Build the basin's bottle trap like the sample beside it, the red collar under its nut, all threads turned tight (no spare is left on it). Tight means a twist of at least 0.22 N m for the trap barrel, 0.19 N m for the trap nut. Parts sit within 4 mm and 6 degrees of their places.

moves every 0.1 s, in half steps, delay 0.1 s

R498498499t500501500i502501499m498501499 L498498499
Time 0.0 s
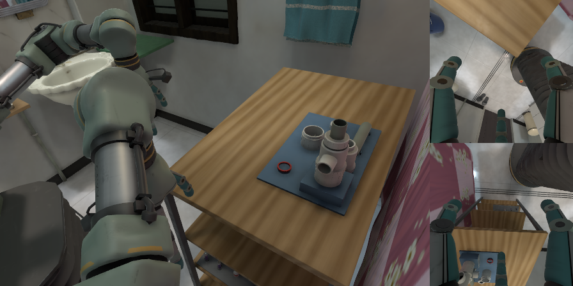C538 R465598320500600500454500589142t500418647i571541647m429541647e474561254 L438601413500600500546500411142t500582647i571459647m429459647e375553444

Ri514508492m486508492
Rt500519506i515509491m486508491
Rt500523506i514508490m487507491
Rt500523505i512507490
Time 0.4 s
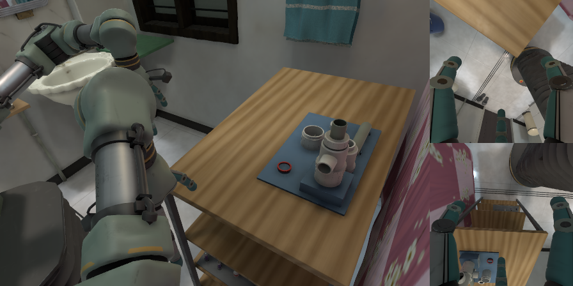C538 R465598320500600500454500589142t500434652i585549639m416548639e474561254 L438601413500600500546500411142t500582647i571459647m429459647e376553443

Rt500524503i511507490m496502497
Rt500524501i509505491
Rt500524500
Rt500524498
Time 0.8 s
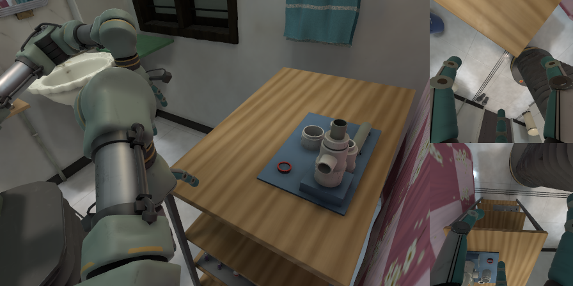C538 R465598320500600500454500589142t500467654i595555629m413550636e474561254 L438601413500600500546500411142t500582647i571459647m429459647e376553443

Rt500523496i502501498
Rt500517497
Rt500510497
Rt500506497
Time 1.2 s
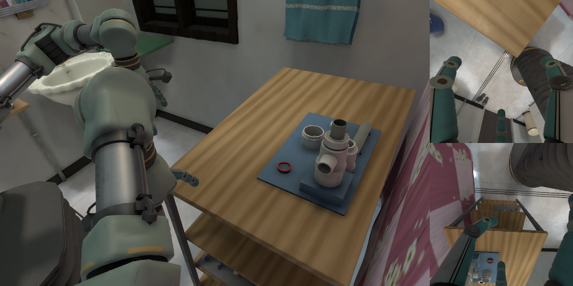C538 R465598320500600500454500589133t500487650i596555629m413550636e474561254 L438601412500600500546500411142t500582647i571459647m429459647e376553443

Rt500504498
Rt500505497
Rt500505497
Rt500504497
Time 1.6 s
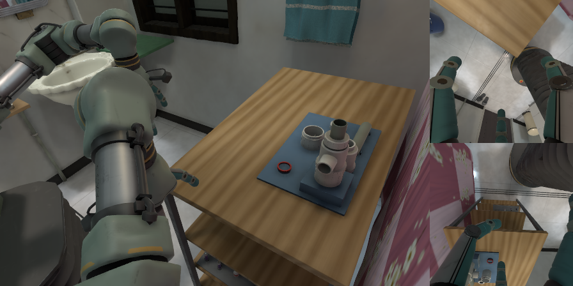C538 R465598320500600500454500589129t500493647i596555628m413550636e474561254 L438601412500600500546500411142t500582647i571459647m429459647e376553443

R496496499t500504497
Rt500503497
R496496499
hold
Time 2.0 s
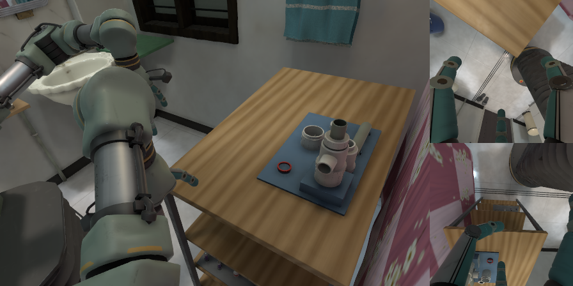C538 R465598320500600500454500589126t500498643i596555628m413550636e474561254 L438601412500600500546500411142t500582647i571459647m429459647e376553443

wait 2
B500503497
B499507491
B498513485
B497518480
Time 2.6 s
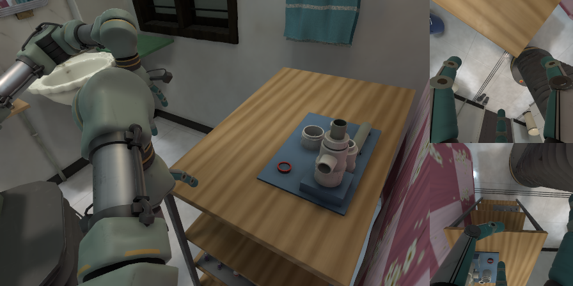C538 R464598320500600500455500589126t500498643i596555628m413550636e470561254 L439601412500600500545500410142t500582647i571459647m429459647e377553445

B496523474
B496527469
B495532463
B495536458
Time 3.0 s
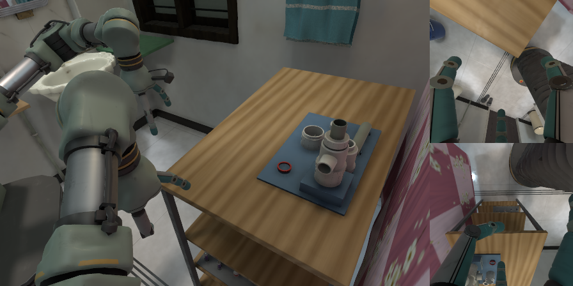C538 R458598319500600500463500593126t500498643i596555628m413550636e458561253 L440601414500600500537500407142t500582647i571459647m429459647e382553452

B495540453
B494545449
B493549444
B494553439
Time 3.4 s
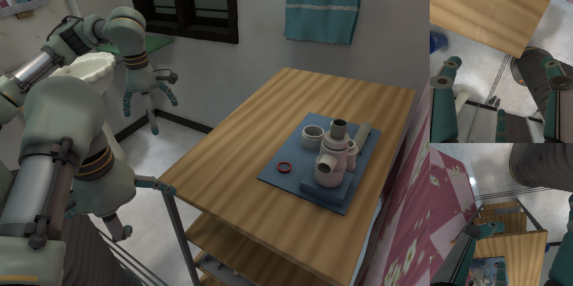C538 R447598319500600500477500597126t500498643i596555628m413550636e437561253 L444601415500600500523500403142t500582647i571459647m429459647e392553462

B494556435
B493559432
B493562428
B493565425
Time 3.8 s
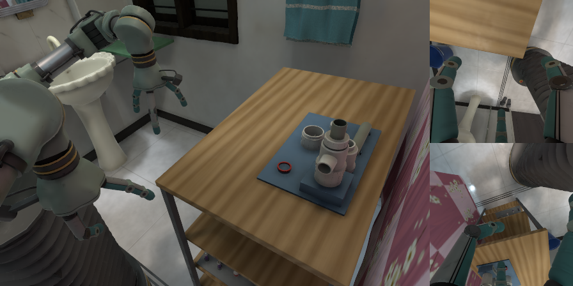C538 R431598321500600500499500600126t500498643i596555628m413550636e409561259 L450601416500600500501500400142t500582647i571459647m429459647e409554472

R497496503 B493568422
B492570420
B492571418
B493572417
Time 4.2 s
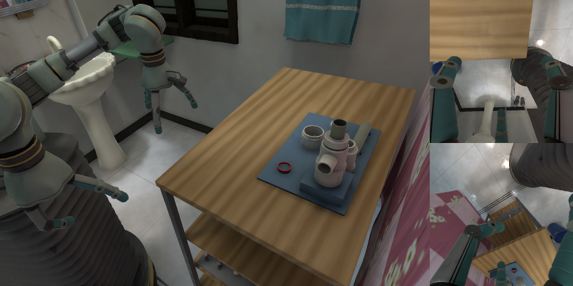C538 R417598327500600500520500598126t500498643i596555628m413550636e379561273 L455601416500600500480500402142t500582647i571459647m429459647e429553480

B493574415
B493575414
B493575414
B493575414
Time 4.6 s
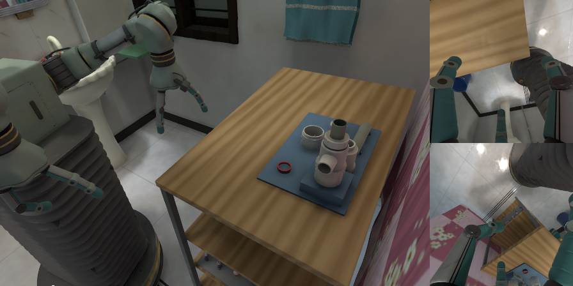C538 R403598338500600500545500590126t500498643i596555628m413550636e352561295 L462601414500600500455500410142t500582647i571459647m429459647e453554482

B492574414
B492574415
B493573416
B493572417
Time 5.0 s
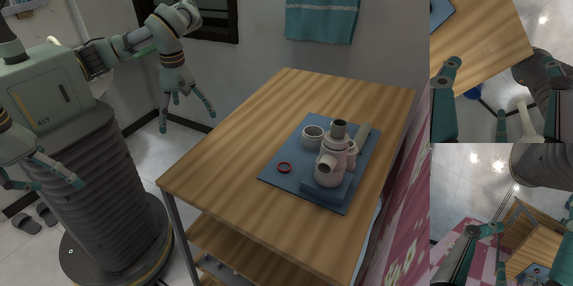C538 R390597354500600500568500573126t500498643i596555628m413550636e331561324 L468601410500600500432500427142t500582647i571459647m429459647e477554479

B493570419
B493568421
B493566424
B493564427
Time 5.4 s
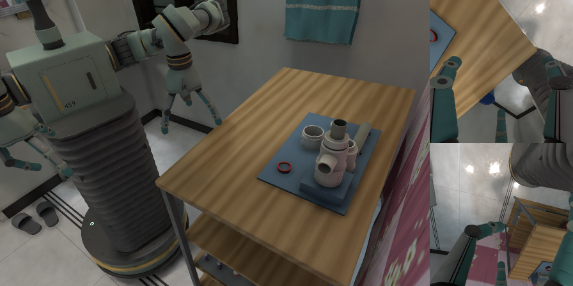C538 R383597370500600500584500555126t500498643i596555628m413550636e319561354 L472601405500600500416500445142t500582647i571459647m429459647e497554470

B493561430
B493557434
B494554438
B494550442
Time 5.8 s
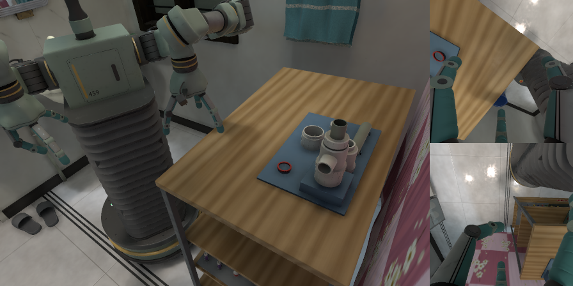C538 R381597382500600500592500539126t500498643i596555628m413550636e314561381 L475601402500600500408500461142t500582647i571459647m429459647e512554459

B494546446
B494542451
B495538456
B495534461
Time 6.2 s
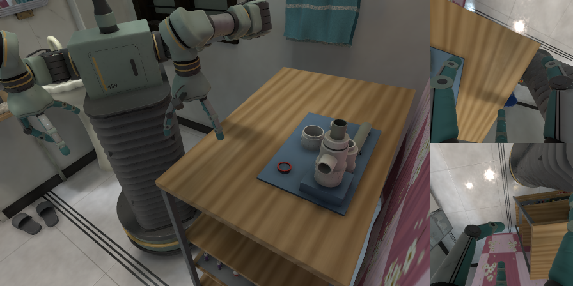C538 R381597393500600500597500524126t500498643i596555628m413550636e314561402 L477601397500600500403500476142t500582647i571459647m429459647e522553449

B496529467
B496524472
B497520477
B498515483
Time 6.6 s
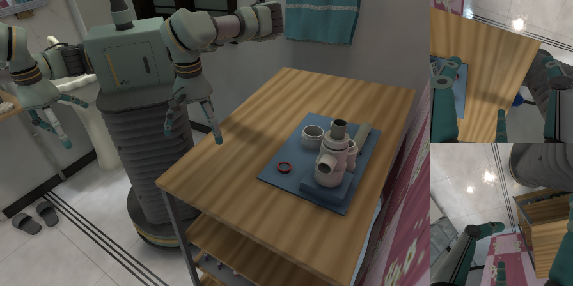C538 R382597400500600500599500514126t500498643i596555628m413550636e316561414 L477601395500600500401500486142t500582647i571459647m429459647e527553443

L497496503 B499509489
B499504495
hold
hold
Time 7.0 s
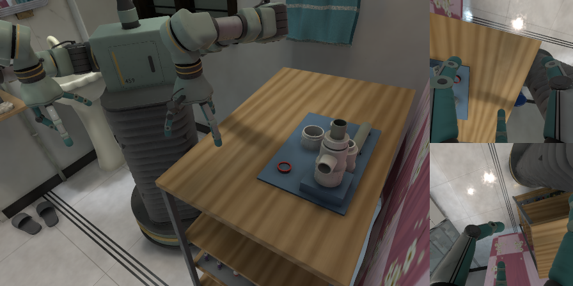C538 R382598402500600500599500512126t500498643i596555628m413550636e317561417 L478601394500600500401500488142t500582647i571459647m429459647e528553441

hold
hold
R475510505505500488500 L525492514500496500500t500498500i498501500m502501500
R444524510510500477500 L549486526500492500500t500490500i491505500m509505500
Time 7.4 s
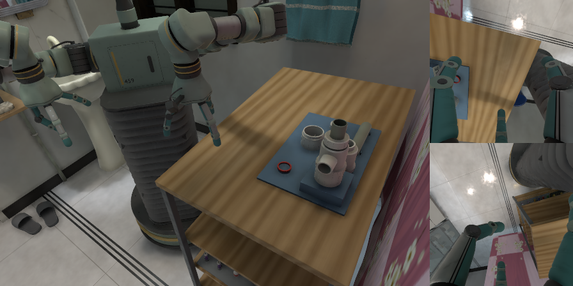C538 R381598402500600500599500512126t500498643i596555628m413550636e315562418 L477601394500600500401500488142t500582647i571459647m429459647e529553442

R408542518513500458500 L570480535500486500500t500488500i490506500m510506500
R391556527510496443500 L579478540500482500500t500490500i490506500m510506500
R386566539501494435500 L588480539500476500500t500493500i491505500m509505500
R401570544491494434500 L590480536500474500500t500494500i490506500m510506500
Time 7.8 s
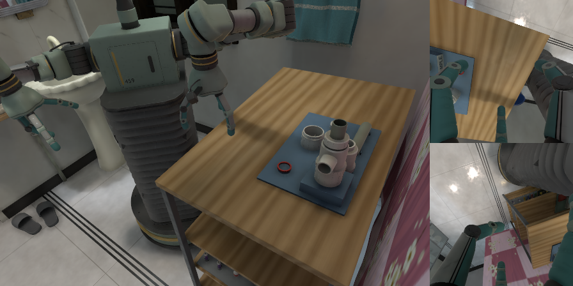C538 R366606405529596508595471512126t500498643i596555628m413550636e290581438 L491598400500600500402500479121t500569647i559466647m441466647e539553453

R446562538480492435500 L594484532500472500500t500495500i490506500m510506500
R499552523473492437500 L597486529501470498500t500494500i491505500m510505500
R555536498470494437500 L598488524501466498500t500493500i490506500m510506500
R592524477471496435500 L598490522501464498500t500492500i490506500m510506500
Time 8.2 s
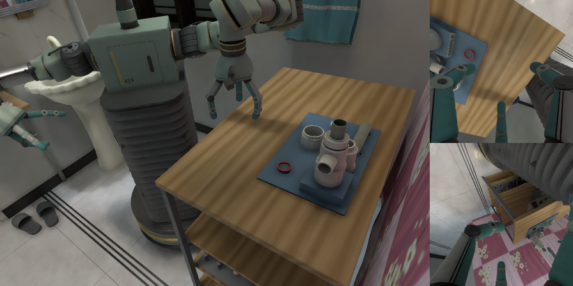C538 R361618411568573498571434525126t500498643i596555628m412550636e276587464 L510594407500600500409500459095t500560647i546473647m454473647e546553464

R616510461476502434500 L596492517500462500500t500492500i496502500m504502500
R627498454481506433500e526564451 L595492516500460500500t500491500i496502500m504502500
R633482451490512433500e540582436 L594494513500458500500t500491500i497502500m503502500
R631472447495516432500e550594430 L594496510500456497500t500491500
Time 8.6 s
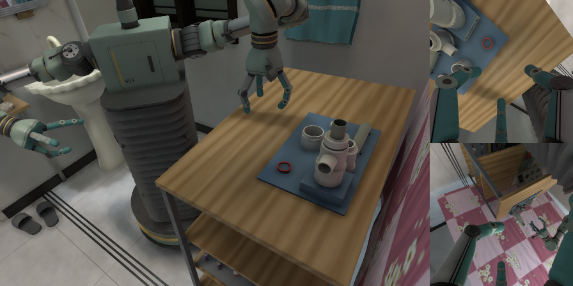C538 R384617402592538489540414533126t500498643i596555628m412550636e279597458 L528593409499600500422500437078t500549647i540477647m461477647e551555473

R626462443504520432500e563610430 L594500508500454497500t500495499i490506498m510506498
R618454441511522433500e578622435 L592500503498452499500t500497500i499500500m501500500
R606446439518524431500e592630443 L592504498500450500500t500499500i501499500
R596444438526524430500 L592508495500450500500
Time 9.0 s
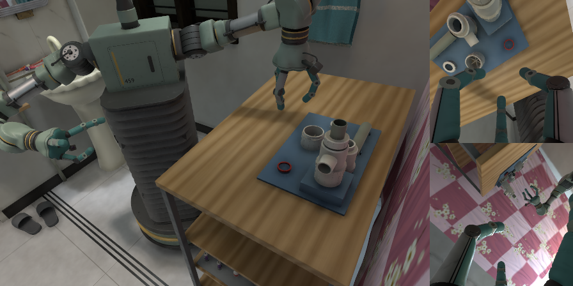C538 R403610393598503478509404526126t500498643i596555628m412550636e292618447 L543594410500600500442500419067t500544647i535480646m465480646e553556477

R592446437535524430500 L589514492501450498500m498499500
R595456437544520435500 L586516487500452497500
R611482445550512448500 L578520483500454497500
R628512463554502468500 L572524481498458499500
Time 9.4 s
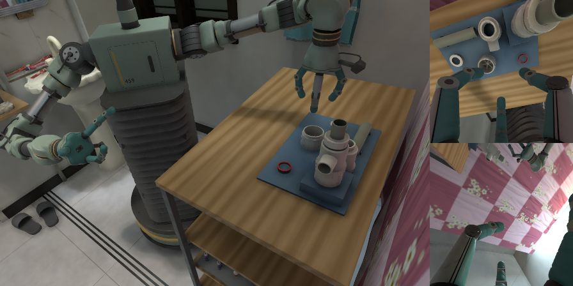C538 R420601380587470462470405505126t500498643i596555628m412550636e314637438 L560597408499600500470500405071t500544647i537478647m462478647e552558474

R631544492541490499500 L565528477498462499500
R623568520527480526500 L556532475498468499500
R606588539513476546500 L544534474500480497500
R597596544508476555500 L535536475
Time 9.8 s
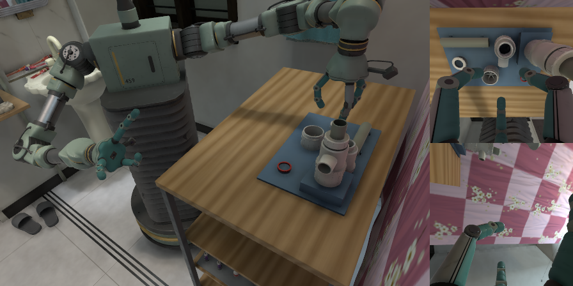C538 R446613380592485463476405478126t500498643i596555628m412550636e325628423 L573604402499600500495500400071t500544647i537478647m462478647e550560468

R600592537511480555500 L527538475
R612576523519486548500e608362406 L518538476500500500500
R628542505536498534500 L510538477
R634508492548510521500 L503534481
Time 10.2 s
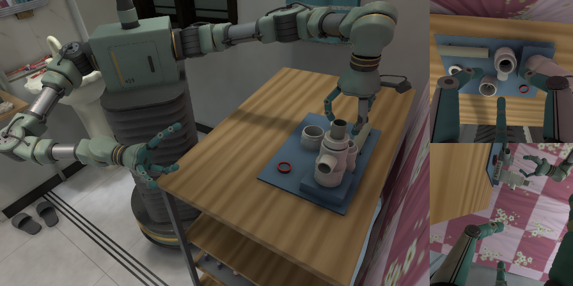C538 R464628385595514472505405469126t500498643i596555628m412550636e342606407 L577611398500600501495501400071t500544647i537478647m462478647e547564460

R618484486552516511500 L498520490
R591476487543516506500 L496506499
R550480491527512502500
R520488499
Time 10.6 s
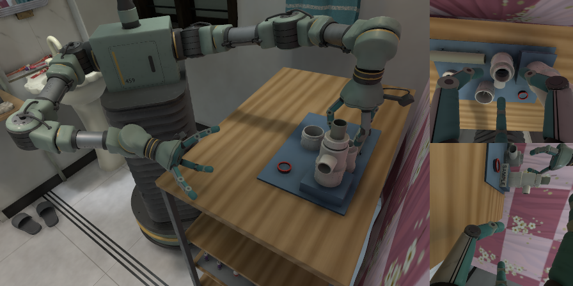C538 R485627382591529470507419442126t500498643i596555628m412550636e363593402 L578615396500600501495501400071t500544647i537478647m462478647e547565459

hold
hold
hold
hold
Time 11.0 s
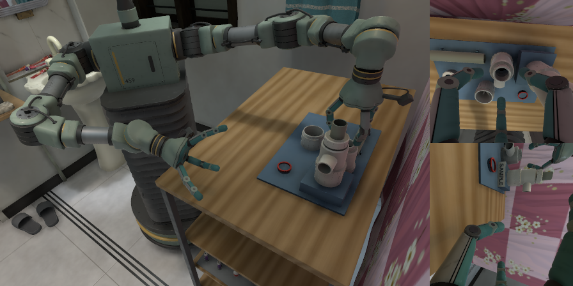C538 R486626381590530469506420440126t500498643i596555628m412550636e364592402 L578615396500600501495501400071t500544647i537478647m462478647e547565459

hold
L496496505
R496496502 L495494506
L495492506
hold
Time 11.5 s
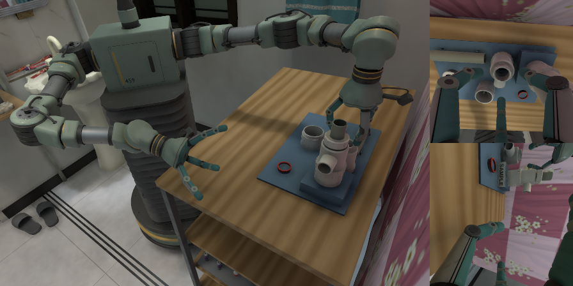C538 R486626381590530469506420440126t500498643i596555628m412550636e364592402 L578614396500600501495501400071t500544647i537478647m462478647e547565459

hold
hold
L496512502t500495500i496503500m504503500
L493528502
L493538502t500495500i496503500m504503500
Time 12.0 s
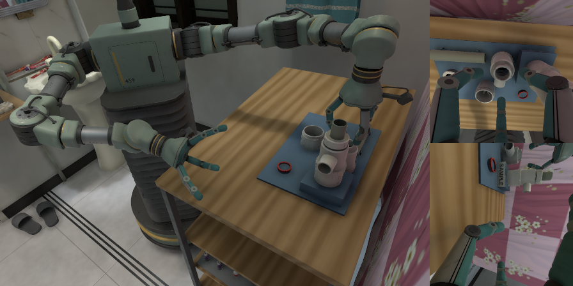C538 R486626381590530469506420440126t500498643i596555628m412550636e364592402 L577616396500600501495501400067t500541647i536479647m464479647e548566460

L495538503t500495500i496502500m505503500
L496534502t500495500i495502500m505502500
L497528503t500494500i495502500m505502500
L496516502t500495500i496502500m505503500
